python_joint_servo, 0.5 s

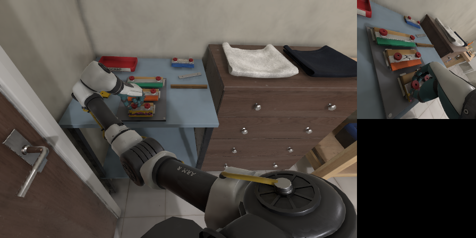R joints 54 -8 55 -44 -104 82, 612 -262 56, 0 0 -100, 4 -100 0, 22, tips 15 29 125, 24 65 125, 7 66 126, -10 40 66, -21 39 59. Torso joints 307. Base. Head -39 44. Camera 87 -54 556, 51 -45 -73, -63 -77 4
arm.servo_j([0.946, -0.140, 0.965, -0.763, -1.816, 1.429])
arm.gripper.move(0.022)
arm.move_thumb(0.015, 0.029, 0.125)
arm.move_index(0.024, 0.065, 0.125)
arm.move_middle(0.007, 0.066, 0.126)
arm.move_ring(-0.010, 0.040, 0.066)
arm.move_little(-0.021, 0.039, 0.059)
torso.move(0.307)
base.move(0.000, 0.000, 0.000)
head.move(-0.688, 0.771)

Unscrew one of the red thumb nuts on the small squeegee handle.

arm.servo_j([1.035, -0.132, 0.796, -0.737, -1.892, 1.659])
arm.gripper.move(0.003)
arm.move_thumb(0.017, 0.049, 0.117)
arm.move_index(0.022, 0.054, 0.123)
arm.move_middle(0.006, 0.056, 0.121)
arm.move_ring(-0.010, 0.040, 0.063)
arm.move_little(-0.021, 0.040, 0.056)
head.move(-0.686, 0.772)
